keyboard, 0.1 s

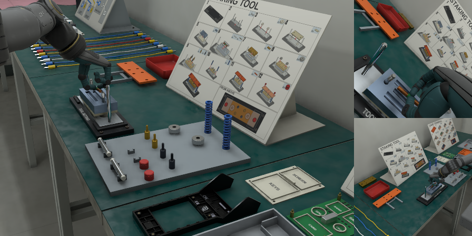R -187 367 939, 0 100 0, 90 0 45, 0, tips 15 30 90, 16 44 92, 6 38 54. Base. Camera 434, 0 42 91, 100 -1 0

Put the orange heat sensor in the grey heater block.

-
